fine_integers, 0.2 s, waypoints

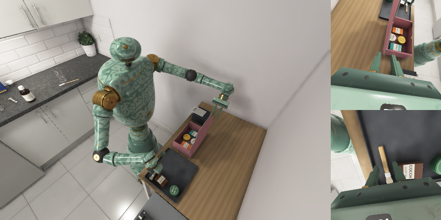R 381 -298 40, 4 17 -98, 99 -12 2, 38. L 583 210 189, -11 -69 -71, -99 14 1, 26. Base. Camera 633 -616 1003, -34 61 -71, 87 48 -1
38078,-29791,3973,-22613,-20149,-2188,3763,58271,20998,18919,16174,-18622,6536,2641,0,0,0

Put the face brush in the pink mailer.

37819,-29677,2251,-22439,-20116,-1902,2436,58362,20896,18866,16183,-18617,6513,2641,-11,2,0
